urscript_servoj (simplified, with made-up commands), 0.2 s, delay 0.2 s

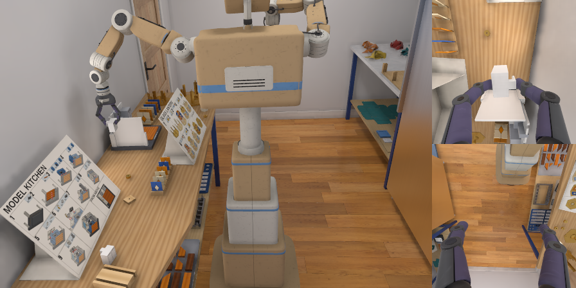R joints 115 10 -101 90 -84 25 79, 392 -119 398, 0 0 -100, 0 100 0, 126, tips 0 -74 146, 0 74 147. L joints -31 123 -87 97 31 22 18, 26 682 255, 0 0 -100, -6 100 0, 35, tips 0 26 145, 0 -25 146. Torso joints 754. Base. Camera -1467 -9 959, 87 11 -49, 8 -99 -7
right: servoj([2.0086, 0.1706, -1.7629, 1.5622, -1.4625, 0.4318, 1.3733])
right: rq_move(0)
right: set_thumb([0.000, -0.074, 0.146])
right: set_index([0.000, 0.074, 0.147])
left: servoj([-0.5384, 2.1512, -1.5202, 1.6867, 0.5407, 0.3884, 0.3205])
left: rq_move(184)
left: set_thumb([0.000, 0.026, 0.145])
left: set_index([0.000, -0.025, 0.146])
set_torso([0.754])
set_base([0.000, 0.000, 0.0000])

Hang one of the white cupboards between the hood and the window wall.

right: servoj([2.0091, 0.1745, -1.7601, 1.5704, -1.4628, 0.4302, 1.3782])
left: servoj([-0.5364, 2.1515, -1.5256, 1.6895, 0.5441, 0.3865, 0.3181])
left: rq_move(214)
left: set_thumb([0.000, 0.009, 0.139])
left: set_index([0.000, -0.002, 0.139])
set_base([0.061, 0.010, 0.0030])
